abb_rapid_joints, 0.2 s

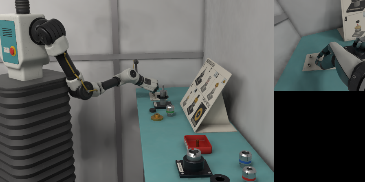R joints 21 0 74 -26 -39 94, 653 -266 59, 71 34 -62, 43 -90 0, 0, tips 15 35 124, 16 56 126, 7 44 68, -10 41 60, -22 40 55. Torso joints 430. Base. Camera -884 -1444 578, 73 63 -27, 65 -76 -2
MoveAbsJ [21.5,0.2,74.0,-25.5,-39.1,94.0], vmax, fine, tool0;
g_MoveTo 0.0;
Set_thumb [14.9,35.3,124.2];
Set_index [16.0,55.7,126.1];
Set_middle [6.6,44.1,67.9];
Set_ring [-10.0,40.9,60.2];
Set_little [-21.8,40.5,54.8];
Set_torso [430.0];
Set_base [0.0,0.0,0.0];

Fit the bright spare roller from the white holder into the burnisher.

MoveAbsJ [17.7,-1.7,80.2,-38.5,-48.5,106.3], vmax, fine, tool0;
Set_thumb [15.8,41.7,122.4];
Set_index [17.1,49.0,124.1];
Set_middle [6.5,44.1,68.2];
Set_ring [-10.1,41.1,59.9];
Set_little [-21.5,40.5,54.9];
